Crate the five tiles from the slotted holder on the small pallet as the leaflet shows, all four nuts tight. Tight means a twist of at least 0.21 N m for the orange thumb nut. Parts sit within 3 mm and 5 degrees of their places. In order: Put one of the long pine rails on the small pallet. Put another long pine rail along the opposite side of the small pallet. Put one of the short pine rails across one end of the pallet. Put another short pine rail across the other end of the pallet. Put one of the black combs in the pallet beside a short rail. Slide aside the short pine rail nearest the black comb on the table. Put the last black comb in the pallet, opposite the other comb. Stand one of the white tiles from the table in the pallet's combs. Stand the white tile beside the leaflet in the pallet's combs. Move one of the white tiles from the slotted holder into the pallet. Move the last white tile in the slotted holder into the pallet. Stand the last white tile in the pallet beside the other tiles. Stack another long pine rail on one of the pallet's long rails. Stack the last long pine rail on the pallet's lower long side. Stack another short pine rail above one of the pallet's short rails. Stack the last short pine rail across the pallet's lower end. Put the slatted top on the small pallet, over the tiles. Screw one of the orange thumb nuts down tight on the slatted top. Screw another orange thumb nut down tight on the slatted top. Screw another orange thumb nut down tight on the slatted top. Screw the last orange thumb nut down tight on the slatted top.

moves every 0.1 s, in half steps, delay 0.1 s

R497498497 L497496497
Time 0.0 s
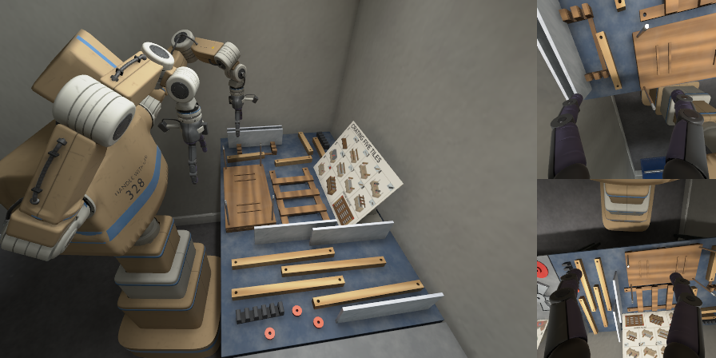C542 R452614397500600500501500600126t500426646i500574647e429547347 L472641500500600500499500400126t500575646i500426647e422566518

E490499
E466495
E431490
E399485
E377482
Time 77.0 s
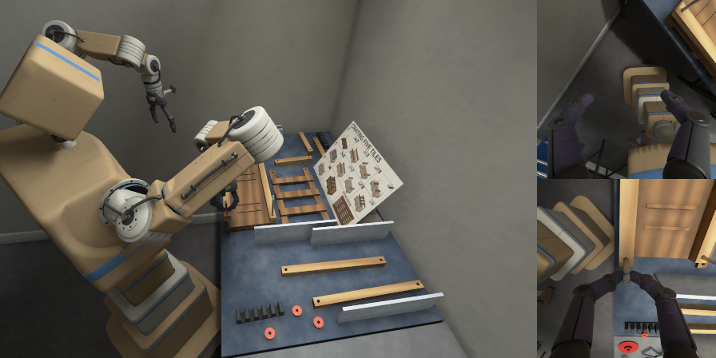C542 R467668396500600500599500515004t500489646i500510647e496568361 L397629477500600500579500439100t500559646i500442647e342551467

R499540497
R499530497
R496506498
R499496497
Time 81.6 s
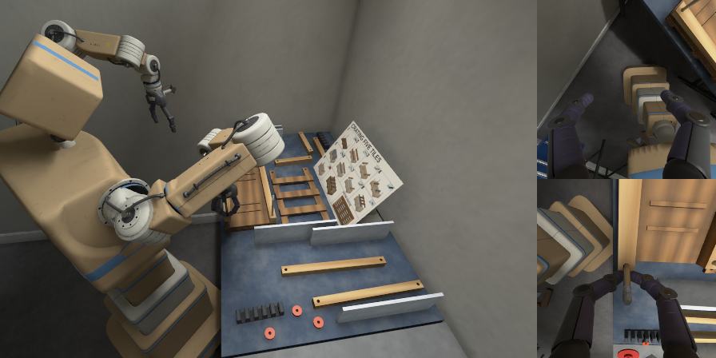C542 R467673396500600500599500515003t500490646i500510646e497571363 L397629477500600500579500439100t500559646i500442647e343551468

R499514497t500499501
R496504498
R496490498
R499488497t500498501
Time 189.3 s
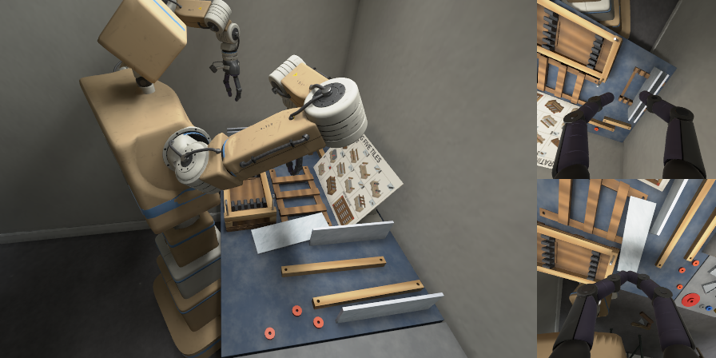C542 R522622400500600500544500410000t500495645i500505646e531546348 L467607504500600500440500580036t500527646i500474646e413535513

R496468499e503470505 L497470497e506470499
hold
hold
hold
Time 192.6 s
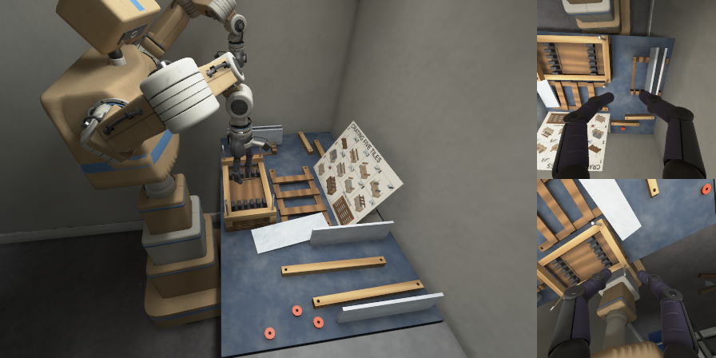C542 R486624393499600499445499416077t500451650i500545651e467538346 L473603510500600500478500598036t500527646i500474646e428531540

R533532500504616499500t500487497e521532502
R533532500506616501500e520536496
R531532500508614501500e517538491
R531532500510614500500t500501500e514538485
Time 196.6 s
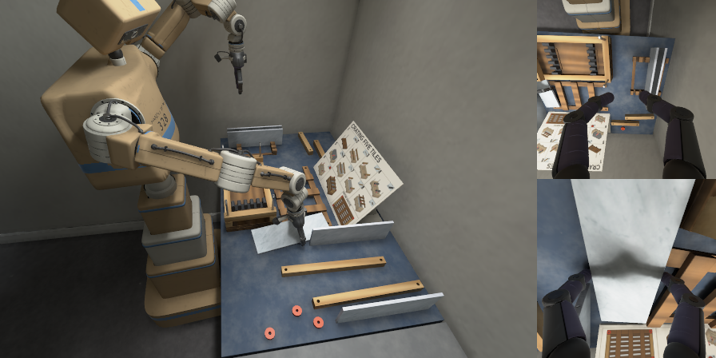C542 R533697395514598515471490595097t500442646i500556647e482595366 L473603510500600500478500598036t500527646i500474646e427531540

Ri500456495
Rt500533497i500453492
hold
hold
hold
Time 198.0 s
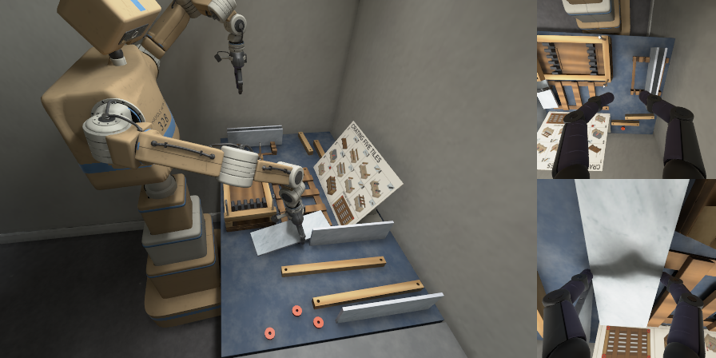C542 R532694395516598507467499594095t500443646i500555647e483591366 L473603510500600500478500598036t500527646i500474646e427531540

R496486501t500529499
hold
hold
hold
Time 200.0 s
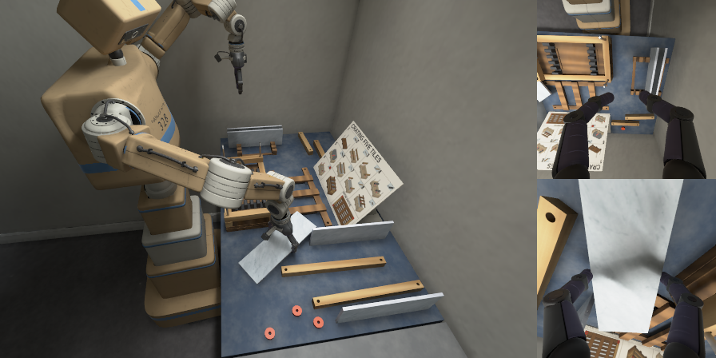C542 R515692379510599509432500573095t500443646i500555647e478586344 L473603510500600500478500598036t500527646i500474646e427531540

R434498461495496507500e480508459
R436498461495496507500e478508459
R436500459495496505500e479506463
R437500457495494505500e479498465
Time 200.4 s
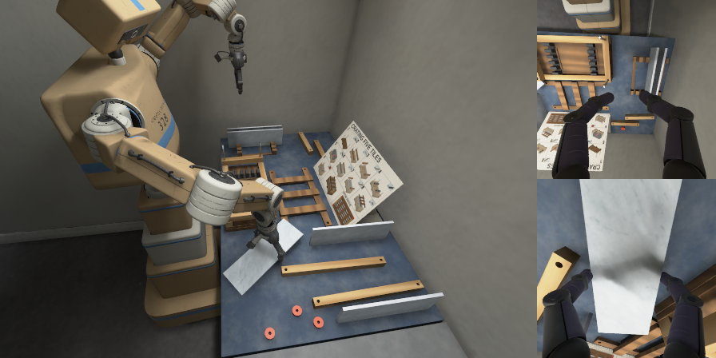C542 R503693371506600506430500571095t500443646i500555647e473587334 L473603510500600500478500598036t500527646i500474646e427531540

R439500456495492505500
R442498462497486505500
R445498465497478505500e476506470
R446500469494468503500
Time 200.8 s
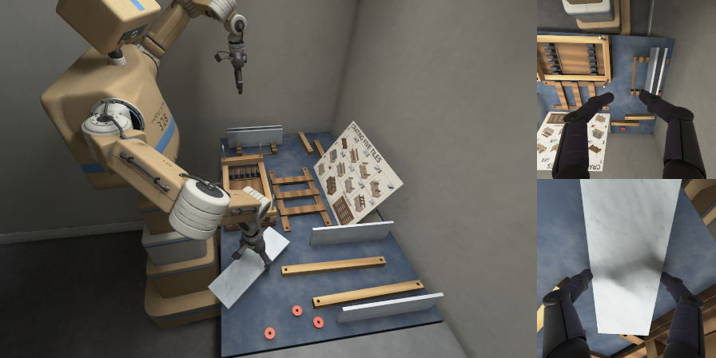C542 R491695362503600503423500564095t500443646i500555647e467587326 L473603510500600500478500598036t500527646i500474646e427531540

R446500471494458501500
R449498477496452501500
R454498480496452501500e478506478
R460498483496452501500e478512482
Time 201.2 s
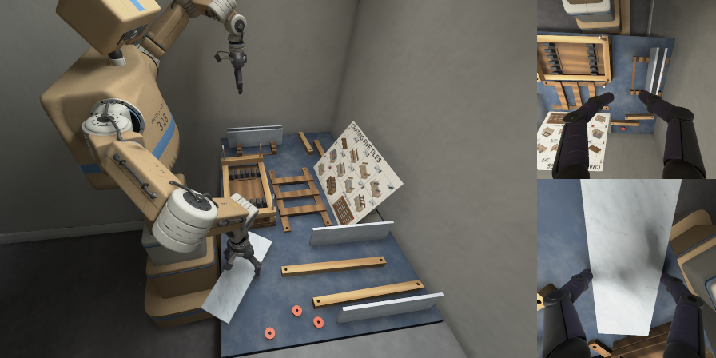C542 R481696357502600501407502536095t500443646i500555647e462587321 L473603510500600500478500598036t500527646i500474646e427531540

R463498484498454500500e481504483
R463496486498452498500
R466496490500454498500
R470498493500460498500e481508487
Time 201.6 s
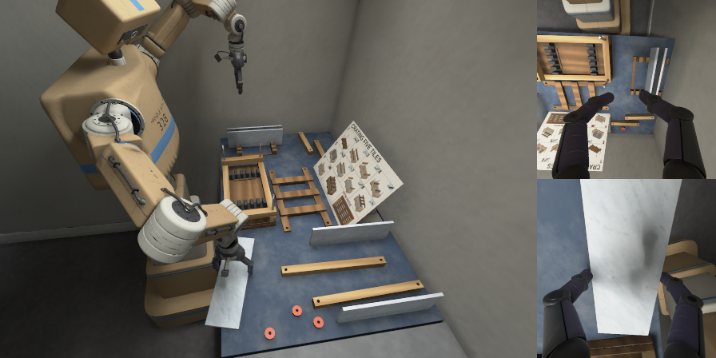C542 R474697354503600500400503503095t500443646i500555647e458588317 L473603510500600500478500598036t500527646i500474646e427531540

R475498494500466498500e482510489
R483498497500478498500
R491498498
R498498500
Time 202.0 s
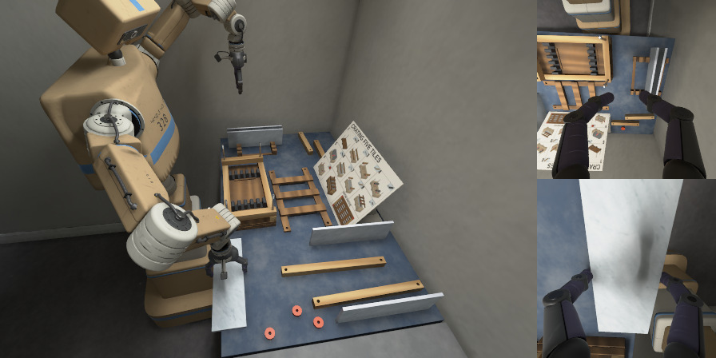C542 R470698353503600501401504487095t500443646i500555647e455589315 L473603510500600500478500598036t500527646i500474646e427531540

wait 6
R498494502
hold
hold
R498498502t500522500i500467497
Rt500507501i500489501
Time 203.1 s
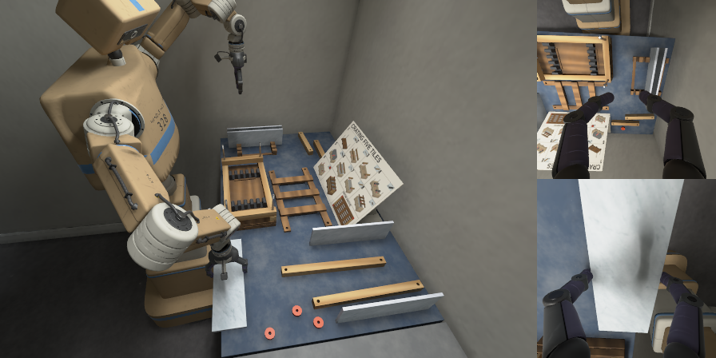C542 R471699353503600501401503487095t500443646i500555647e455590315 L473603510500600500478500598036t500527646i500474646e427531540

R498490500t500499500i500501500
R498482500
R498470500t500498500i500502500
R496462501500500498500
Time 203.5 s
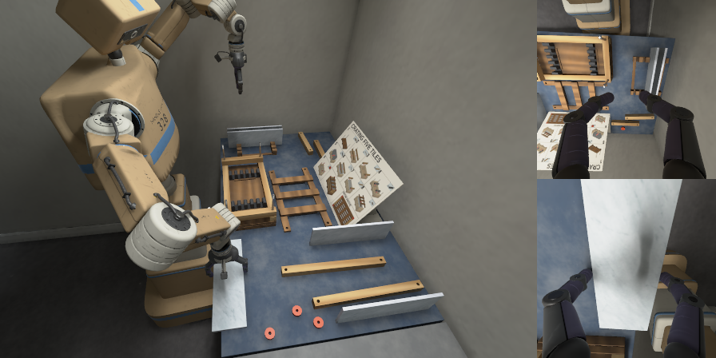C542 R471696353504600501401504487099t500441646i500557647e455588314 L473603510500600500478500598036t500527646i500474646e428531540

R487462496501500492500t500497500
R479466494501500484500t500506500i500496500
R466474490505500471500i500496500
R455480488507500462500t500512500i500491500
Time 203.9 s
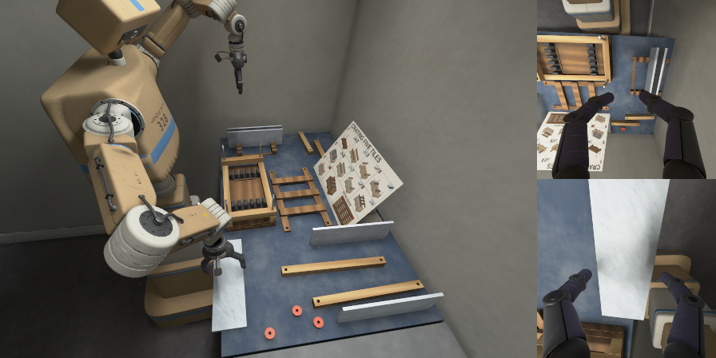C542 R468689352515599502402515487094t500444646i500555647e445585308 L473603510500600500478500598036t500527646i500474646e428531540

R457484488505500462500t500502500i500496500
R463486488504500467500t500511500i500482500
R470488489505500471500t500502500i500493500
R474490489505500471500t500507500
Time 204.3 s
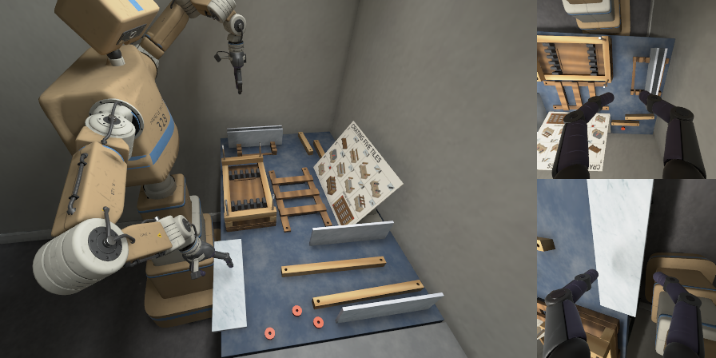C542 R460687350537593506408537488072t500454646i500542647e429583301 L473603510500600500478500598036t500527646i500474646e428531540

R475494486504500469500t500499500i500494499
R475496484502500467500t500497500i500499500e519562515
R476500482501500461500t500507500i500495500e515594524
R475506486505502458500t500506499i500491499e493608528
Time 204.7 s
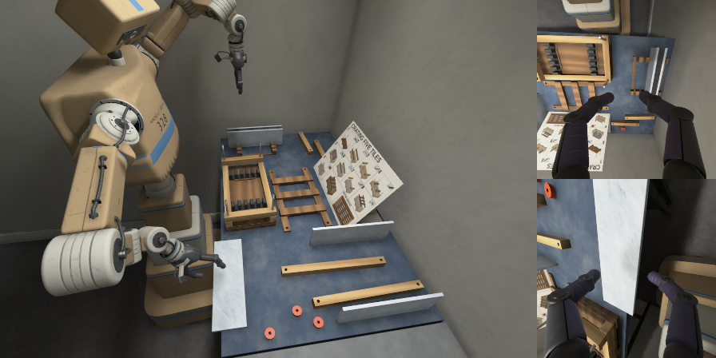C542 R456687347555583508418556489069t500454647i500540647e431593303 L473603510500600500478500598036t500527646i500474646e428531540

R480508491503502461500t500500499i500499500e461592519
R486510499502502467500t500505500i500496500e438562507
R487510498503500471500t500505500i500499500e428544505
R487512498502500469500t500512500i500495500e421544511
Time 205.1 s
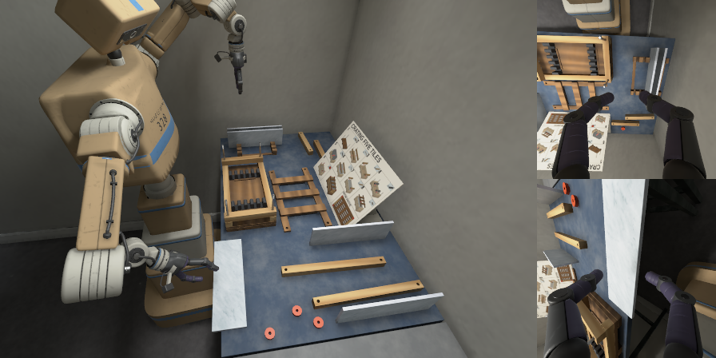C542 R454688346573568510432573491057t500461646i500535647e421606306 L473603510500600500478500598036t500527646i500474646e428531540

R489522498505500458500t500504500i500493499e403558524
R489528498505502452500t500510498i500482496e392570542
R489530498505502452500t500505500i500495500e393576560
R492530499505502452500i500497501e401578581
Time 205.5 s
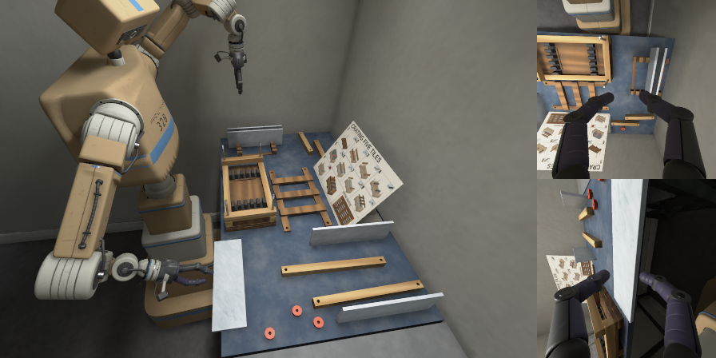C542 R453693345590543512458590495035t500471645i500523645e400619313 L473603510500600500478500598036t500527646i500474646e428531539

R496530501505500452500t500503501i500501502e412584606
R496528501503500459500t500504501i500498501e429584625
R496524501502500467500t500505500e453578633
R492518499501502482500t500503499i500495499
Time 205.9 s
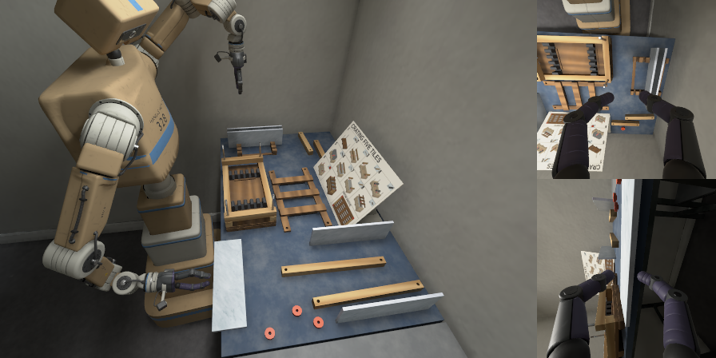C542 R453698345598514514486599498031t500475646i500523647e386636337 L473603510500600500478500598036t500527646i500474646e428531539

R492510499501502492500t500509497i500486496
R496502501t500501500i500499500
R498500500i500504501
Ri500507502
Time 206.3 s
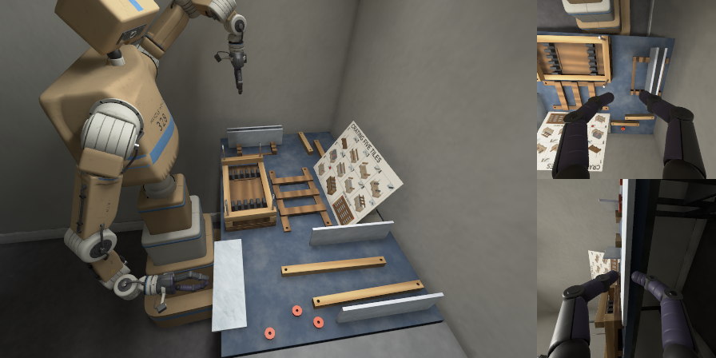C542 R452700345599510513490599499023t500479645i500518646e385640346 L473603510500600500478500598036t500527646i500474646e428531539

hold
hold
R513498502t500501500
R525500502t500501500i500499500e504492479
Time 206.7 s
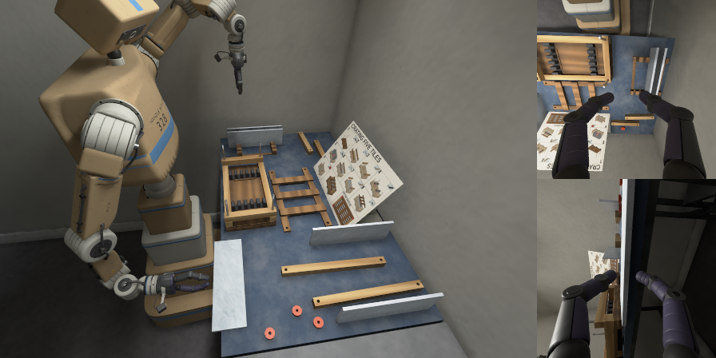C542 R453700345599510513490599498027t500478646i500522647e385640346 L473603510500600500478500598036t500527646i500474646e428531539

R531502502t500503499i500494498e506492479
R527500503t500499500i500499500e507494482
R523500502t500504499i500494498e510494488
R519500503t500499501i500501501e508496490
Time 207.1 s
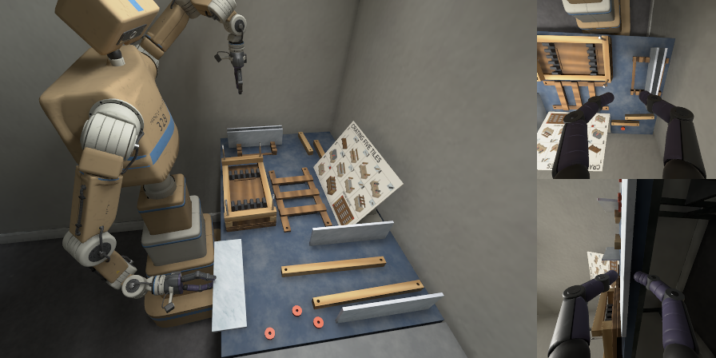C542 R459700346599510513490599498023t500479645i500519646e387639342 L473603510500600500478500598036t500527646i500474646e428531539

Rt500504499i500495499e505498495
Rt500499501i500503501
hold
Rt500503501i500497501
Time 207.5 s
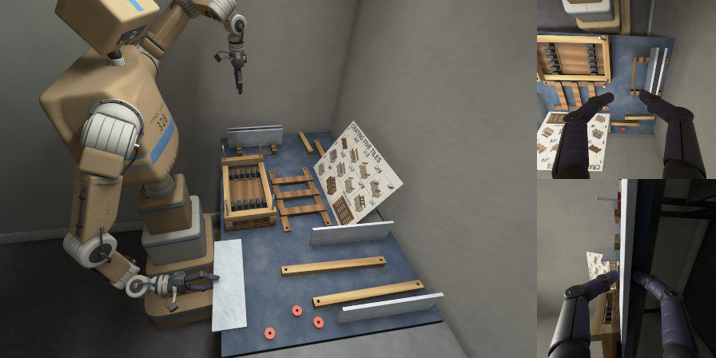C542 R460701346599510513490599498021t500480646i500518646e387639342 L473603510500600500478500598036t500527646i500474646e428531539

Rt500505500i500496500
Rt500505500
Rt500505500i500495500
Rt500505500
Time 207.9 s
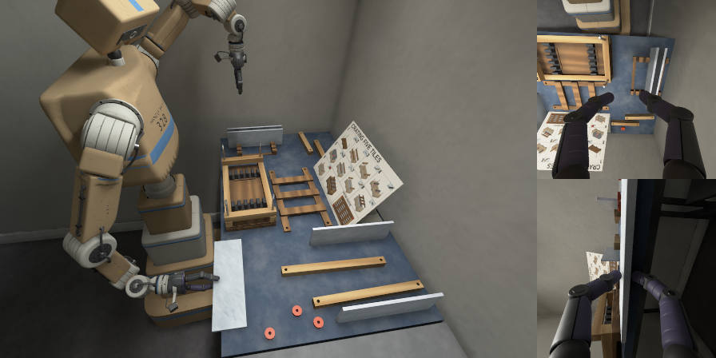C542 R460701346599510513490599498012t500486646i500514646e387639342 L473603510500600500478500598036t500527646i500474646e428531539

Rt500505500i500496500
Rt500500499i500495500
Rt500502499i500499500
R500498500t500512495i500485493
R500498500500500500500t500522489i500472483
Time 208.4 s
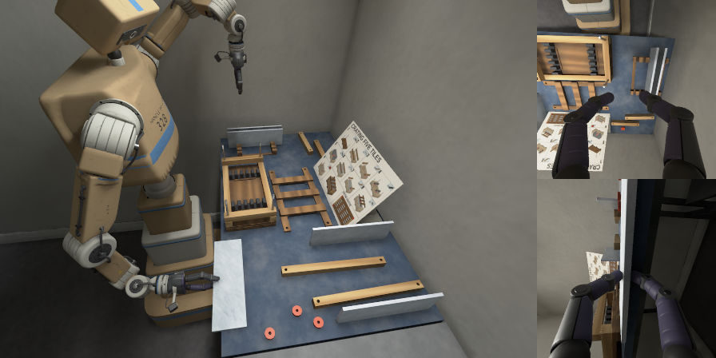C542 R460701346599510513490599498005t500488646i500511647e387639342 L473603510500600500478500598036t500527646i500474646e428531539

R498498500t500528484i500463475
Ri500464476
Rt500526485
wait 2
R500490498499500506500
R500484498499500514500
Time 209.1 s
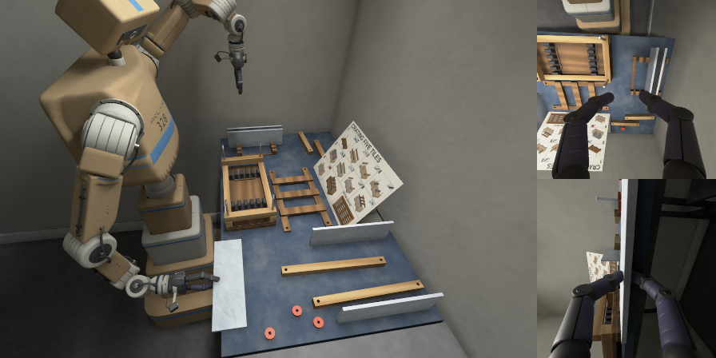C542 R461701346599511513490599498003t500490645i500510646e387638339 L473603510500600500478500598036t500527646i500474646e428531539

R502472498496500523500e505434404
R504464501495500529500e516420397
R507460503496500533500
R509460504496500535500
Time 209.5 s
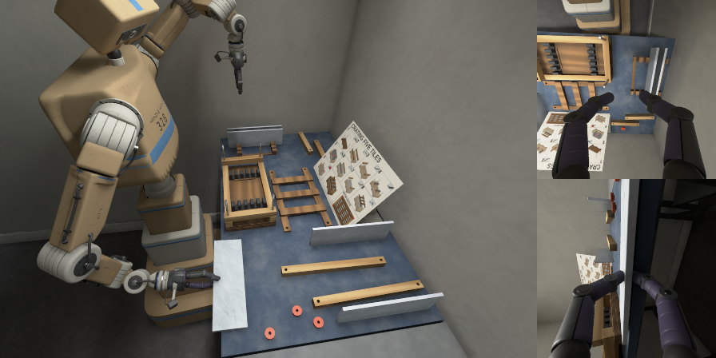C542 R461696346595528511472596496003t500491645i500511646e390623320 L473603510500600500478500598036t500527646i500474646e428531539

R513460506496498533500
R515460505498498531500
R517462505498498533500e568432449
R519462505498500533500e576434458
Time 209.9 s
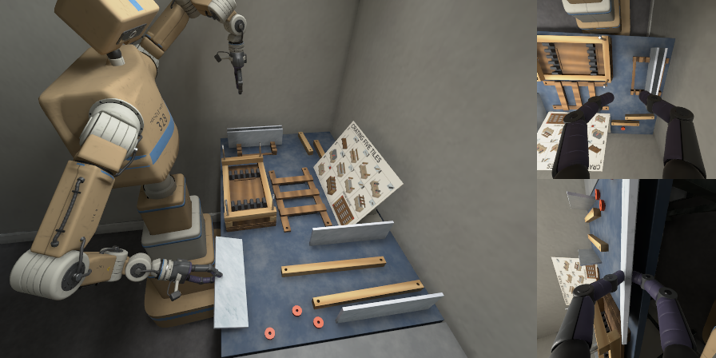C542 R464690346585551510449586494003t500491645i500511646e401609307 L473603510500600500478500598036t500527646i500474646e428531539

R521464506496500533500
R521468506496500531500
R522470508498498531500
R524472508498500533500
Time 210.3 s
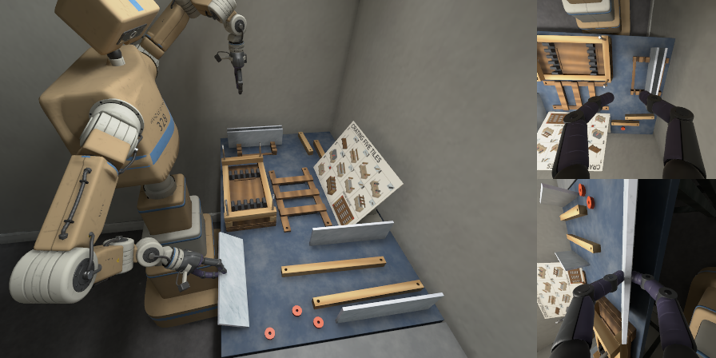C542 R468685347570571509430571491003t500491645i500511646e417595302 L473603510500600500478500598036t500527646i500474646e428531540

R526476507498500533500
R526476507496500533500t500524486i500463475
R525478506496498531500
R525480504496500531500
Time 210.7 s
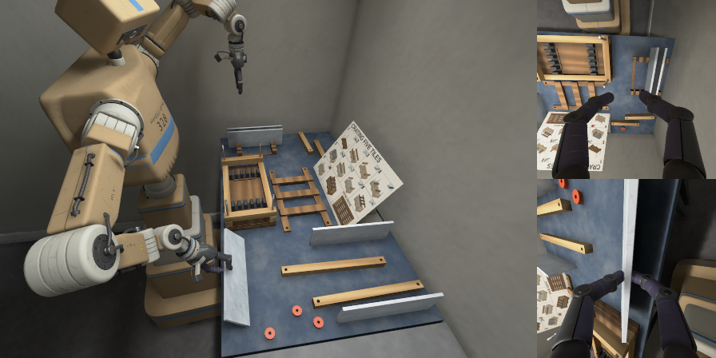C542 R473681348552585507415552489003t500491645i500510646e432579302 L473603510500600500478500598036t500527646i500474646e428531540

R523484502498500531500
R522486498497502527500
R523488494495502529500
R526488495496504531500
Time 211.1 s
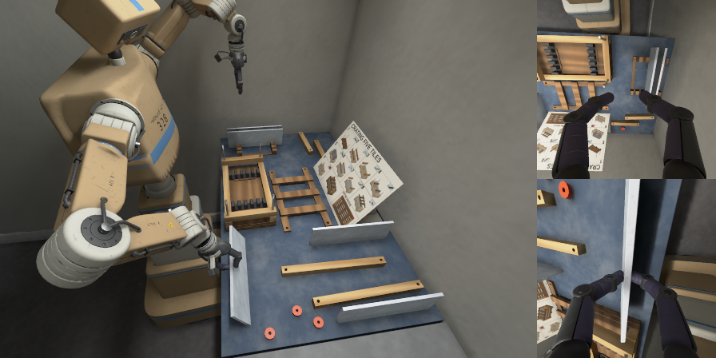C542 R477679349534594505407534487003t500491645i500510646e431587302 L473603510500600500478500598036t500527646i500474646e428531540

R525490504496502533500e542612543
R524492510496500531500e575550543
R523494512495500529500e586500537
R518496509497500527500e577476531
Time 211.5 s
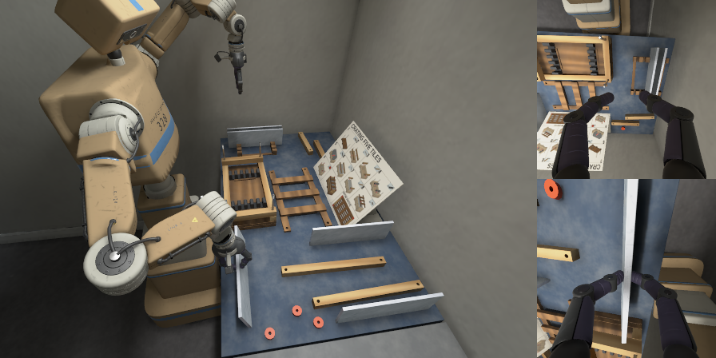C542 R482678348514599501402514487003t500490645i500510646e442599309 L473603510500600500478500598036t500527646i500474646e428531540

R516496509498502523500e566470529
R511496506499502516500e547482524
Re525492514
hold
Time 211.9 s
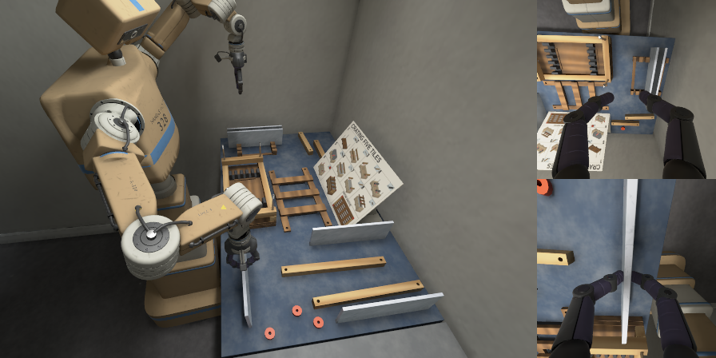C542 R486678349500600500401500488003t500490645i500510646e451594313 L473603510500600500478500598036t500527646i500474646e428531540

R496496503
hold
hold
R498486502
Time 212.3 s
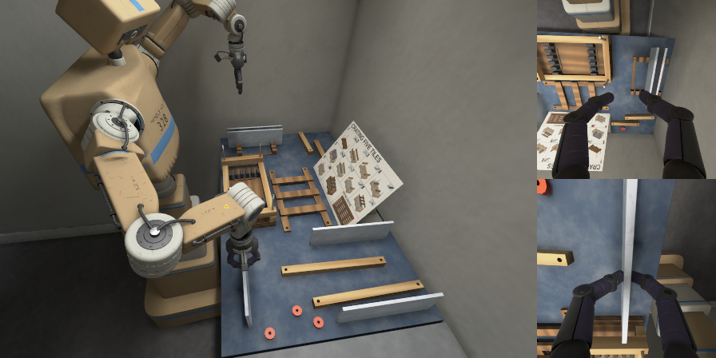C542 R485678349500600500401500488003t500490645i500510646e451594313 L473603510500600500478500598036t500527646i500474646e427531540

R498474502e508482501
R500456502e509460496
R500440502e512450498
R498428500e507440495
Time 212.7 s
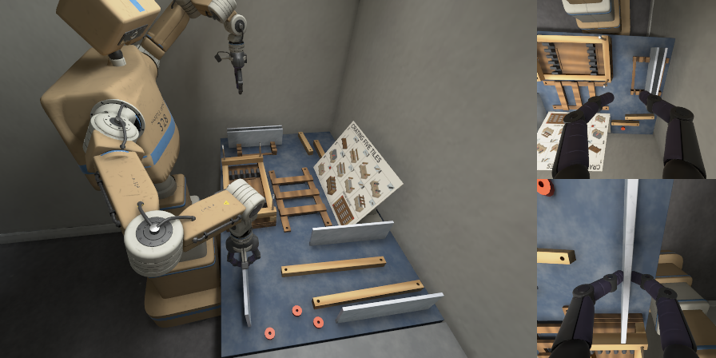C542 R486673349500600500401500488003t500490645i500510646e452588312 L473603510500600500478500598036t500527646i500474646e427531540

R496424501e508438497
R496422501e504436499 Le507502495
R498420502e504436501 Le506502497
R498422502e501436504
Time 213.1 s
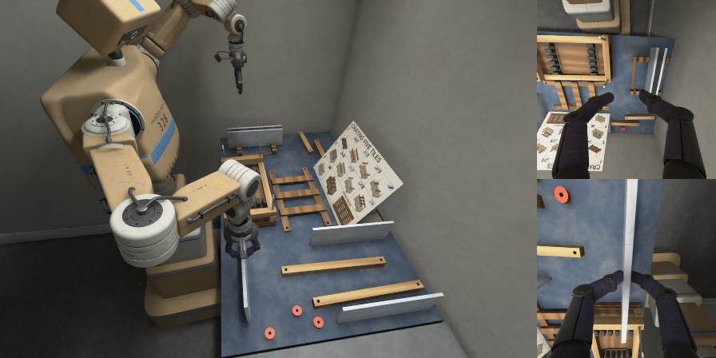C542 R485659349500600500401500488003t500490645i500510646e452575311 L473603510500600500478500598036t500527646i500474646e428531540

R500422502e499440504
R500422502e498436509
R498424502e496438511
R500420502e492432512
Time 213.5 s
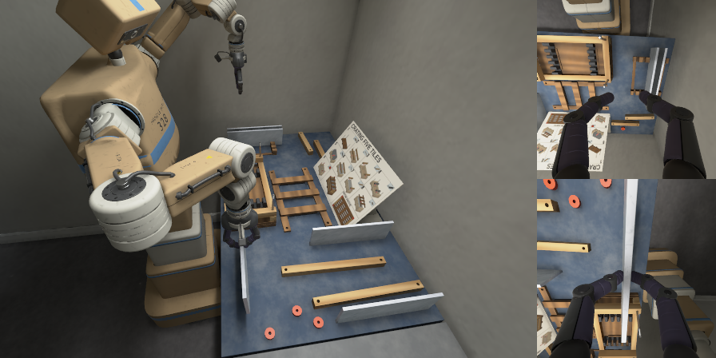C542 R485646349499600500401499488003t500490645i500510646e450563312 L473603510500600500478500598036t500527646i500474646e428531540

R501424506e495438515
R502434522e506446523
R501450540e520456533
R504466566498498502500e537456546
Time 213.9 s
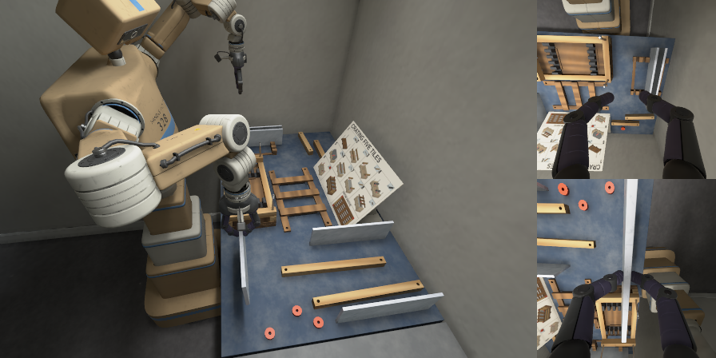C542 R486633351500600500401500488003t500490645i500510646e450553315 L473603510500600500478500598036t500527646i500474646e428531540

R505480584e547458558
R506490597e553466568
R506492599e552472572
R506494597502500502500e551478576
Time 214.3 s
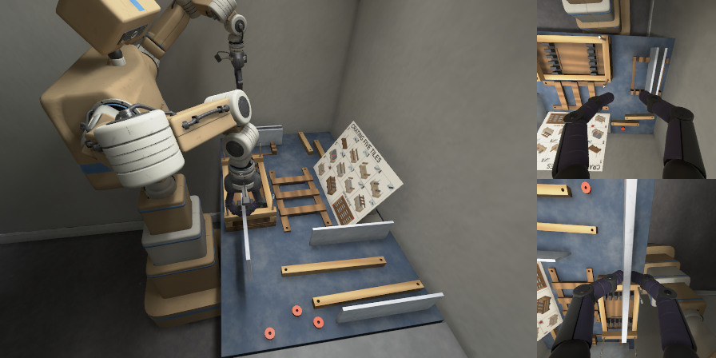C542 R487631368498600499401498487003t500490645i500510646e461545328 L473603510500600500478500598036t500527646i500474646e428531540

R506492597e547482581
R506492601500498502500e544484585
R506492601e539488590
R506492601e535492589
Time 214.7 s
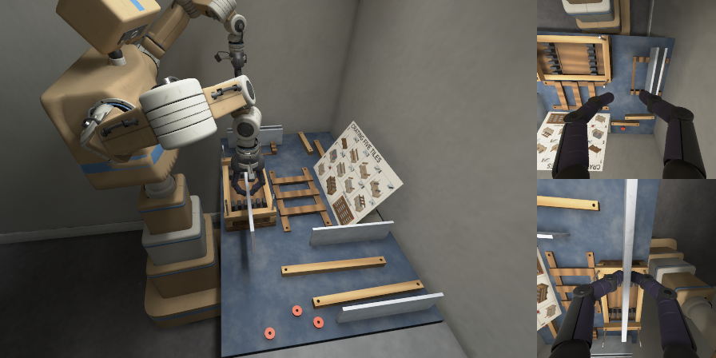C542 R489631388497600498401496486003t500490645i500510646e470542346 L473603510500600500478500598036t500527646i500474646e428531540

R506492599502500502500e528494588
R506492597e523498589
R506492597e517502592
R506492597500498500500e511502594
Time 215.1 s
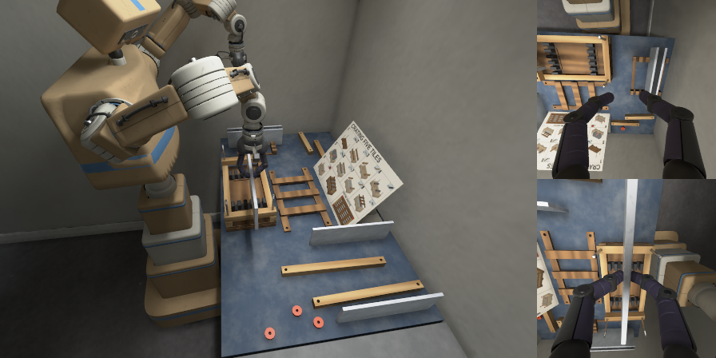C542 R491631408495600499401495486003t500490645i500510646e474541364 L473603510500600500478500598036t500527646i500474646e428531540

R506492597e506506599
R506492597500498502500e500508598
R505492595e493510597
R505492595e486512602
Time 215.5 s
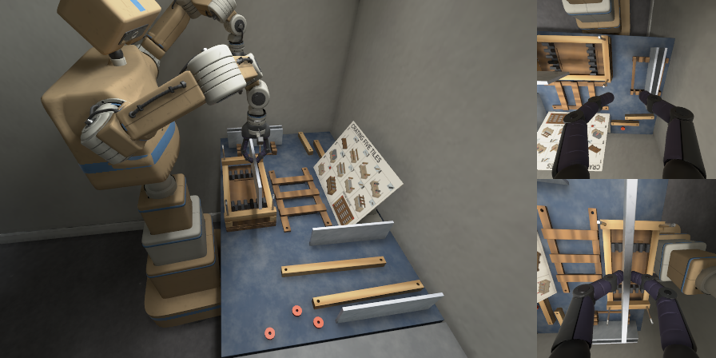C542 R493631428494600498401493485003t500490645i500510646e475543384 L473603510500600500478500598036t500527646i500474646e428531540

R504492591e480516599
R504492575502500500500e479518583
R503492552e481516564
R500494524e488508535
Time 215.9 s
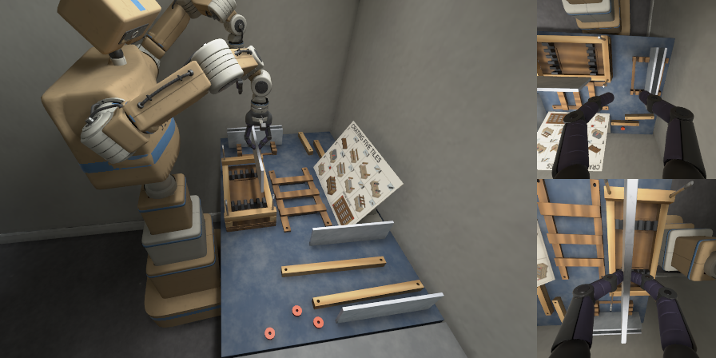C542 R494631446493600498401493485003t500490645i500510646e471546401 L473603511500600500478500598036t500527646i500474646e428531540

Re495504515
hold
hold
R497492496
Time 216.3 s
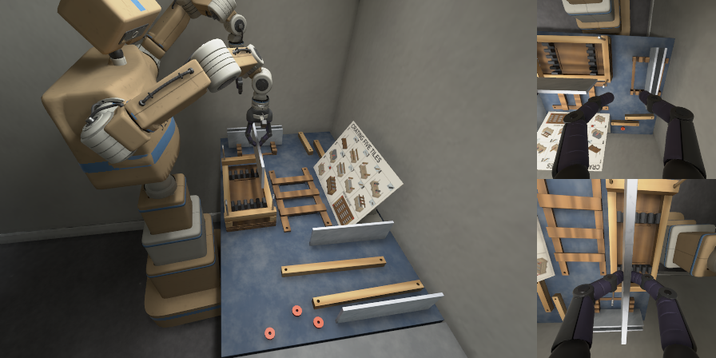C542 R494631448493600498401493484003t500490645i500510646e470546402 L473603510500600500478500598036t500527646i500474646e428531540

hold
hold
hold
hold
